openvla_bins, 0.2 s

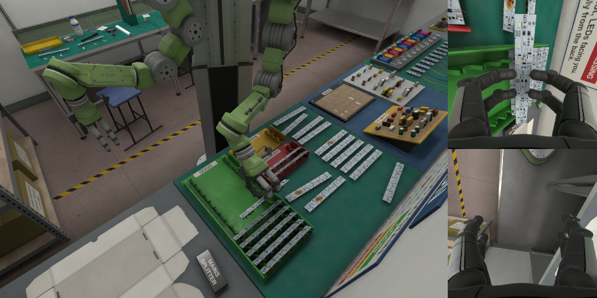R -453 -45 854, 4 67 74, 78 44 -44, 126, tips 18 -74 147, 18 74 147, -18 74 147, -18 -74 147. L 142 151 741, 47 87 17, 43 -6 -90, 19, tips 18 18 130, 18 -17 130, -18 -17 130, -18 18 130. Base. Camera 736, -4 -67 -74

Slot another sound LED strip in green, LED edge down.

128 128 128 128 128 128 255 128 128 128 128 128 128 128 128 128 128 128 128 112 149 124 119 133 124 8 128 128 128 128 128 128 128 128 128 128 128 128 128 128 128
